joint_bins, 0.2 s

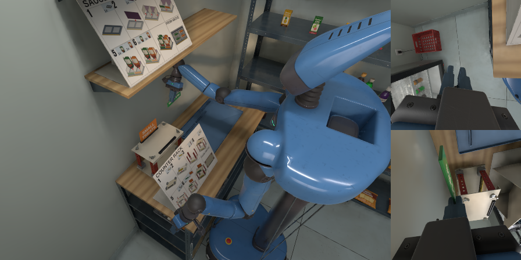R joints -1 67 48 25 -113 101, 732 -124 1112, 0 39 -92, -100 1 1, 3. L joints 48 -9 144 -1 -110 -69, 297 462 956, 28 32 -90, -28 -87 -40, 12. Torso joints 660. Base. Camera 52 727 1984, 35 -59 -73, -85 -53 2

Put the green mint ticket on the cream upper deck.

112 131 135 127 127 147 0 128 128 128 128 128 128 33 128 128 128 128
